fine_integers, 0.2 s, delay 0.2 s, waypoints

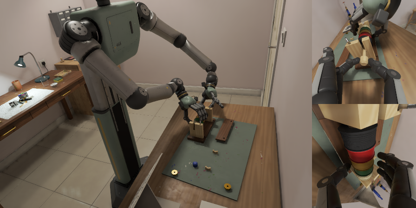R 467 49 81, 62 -36 -69, 75 0 67, 66, tips 0 -43 145, 23 41 146, 0 41 147, -23 40 146. L 472 201 75, 15 -93 -33, -91 0 -42, 16, tips 0 18 144, 23 -83 144, 0 -16 146, -23 -87 141. Base. Camera 814 -811 762, -49 71 -51, 86 49 -15
46695,4938,8129,17876,15445,3244,6576,0,-4274,14459,2303,4059,14604,0,4072,14665,-2303,4047,14605,47245,20101,7513,13077,-17660,13929,1617,0,1780,14410,2303,-8260,14391,0,-1607,14586,-2303,-8736,14113,0,0,0

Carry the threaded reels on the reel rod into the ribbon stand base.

45637,5587,9653,17873,15443,3241,6703,0,-4334,14458,2303,4103,14605,0,4177,14663,-2303,4091,14607,47233,20065,7503,13069,-17669,13920,1960,0,2019,14429,2303,-8453,14337,0,-1707,14586,-2303,-8856,14065,27,8,-4
